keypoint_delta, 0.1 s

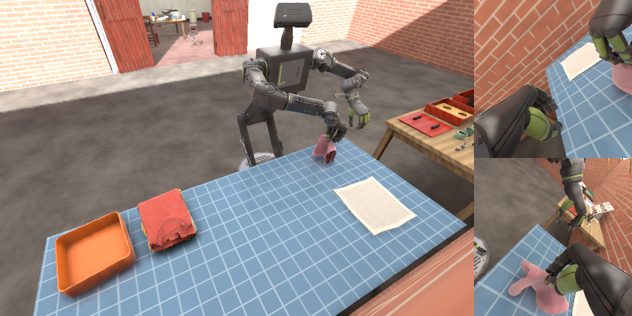R 484 678 887, 0 100 0, 88 0 47, 3, tips 14 34 125, 21 51 126, 4 53 127, -12 47 122, -28 49 109. L 649 675 993, 8 99 -15, -43 17 88, 26, tips 15 -26 124, 21 -67 125, 4 -68 125, -13 -68 121, -28 -70 109. Base. Camera 1607, 0 68 74, 100 0 0

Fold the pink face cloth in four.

R497481494503499503497500496t504534485i498481491m501488493r500500500l500501500 L500500500502500496498501504t500501500i500500500m500500500r500500500
